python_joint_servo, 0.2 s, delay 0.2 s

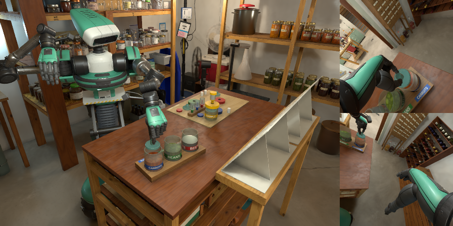R joints 99 64 -47 128 -93 109 -122, 375 -211 359, 0 0 -100, 100 0 0, 96, tips 15 -12 123, 21 106 124, 4 106 125, -13 107 122, -28 104 102. L joints 84 14 -54 45 43 -71 26, 731 154 166, 0 -1 -100, -100 -4 0, 7, tips 16 -31 124, 17 -62 125, 7 -45 63, -10 -43 56, -22 -42 51. Torso joints 285. Base. Camera 1502 -30 686, -85 28 -45, 32 95 0
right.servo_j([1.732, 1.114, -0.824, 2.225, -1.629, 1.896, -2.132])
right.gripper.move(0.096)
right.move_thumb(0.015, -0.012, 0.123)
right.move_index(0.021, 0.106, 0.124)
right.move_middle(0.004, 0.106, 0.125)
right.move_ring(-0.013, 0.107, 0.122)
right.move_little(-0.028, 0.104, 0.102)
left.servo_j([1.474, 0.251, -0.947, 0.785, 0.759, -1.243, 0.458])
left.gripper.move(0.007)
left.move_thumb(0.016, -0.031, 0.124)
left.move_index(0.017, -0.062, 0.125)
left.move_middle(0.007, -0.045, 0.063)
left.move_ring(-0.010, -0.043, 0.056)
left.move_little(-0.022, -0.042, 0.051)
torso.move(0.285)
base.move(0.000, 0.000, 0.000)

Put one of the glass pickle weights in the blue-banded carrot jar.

left.servo_j([1.446, 0.255, -0.950, 0.786, 0.750, -1.216, 0.461])
left.gripper.move(0.000)
left.move_thumb(0.018, -0.048, 0.119)
left.move_index(0.018, -0.047, 0.120)
left.move_ring(-0.011, -0.043, 0.056)
left.move_little(-0.022, -0.041, 0.051)
